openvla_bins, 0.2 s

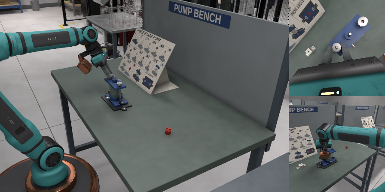R -178 -111 1400, 44 80 40, -6 47 -88, 29. Camera 694, 0 -88 -47

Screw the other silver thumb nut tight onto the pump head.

128 128 128 128 128 128 90
